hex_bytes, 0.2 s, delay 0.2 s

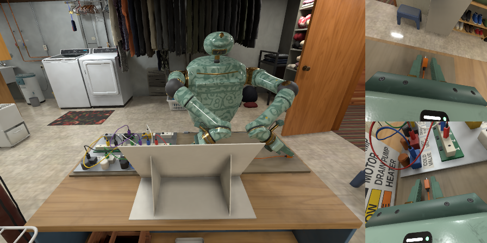R -5 492 671, -82 58 -2, -2 1 100, 24. L 482 492 664, 82 58 -2, -2 0 -100, 24. Base. Camera 537, -1 43 90, 100 3 0

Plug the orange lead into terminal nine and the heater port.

7C380482D800800800C827C2807830800800800C82800800800
